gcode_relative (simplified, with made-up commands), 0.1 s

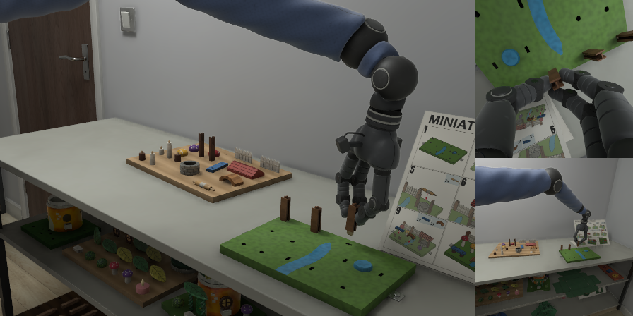R 314 -1181 92, 3 15 -99, 68 72 13, 0, tips 0 -13 176, 15 16 177, -15 2 175. Base. Camera -589 -1389 475, 85 44 -30, 47 -88 2

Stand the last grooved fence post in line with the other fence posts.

G91 G1 X0.6 Y0.0 Z-1.0 A0.0 B0.0 C0.0 S0.1
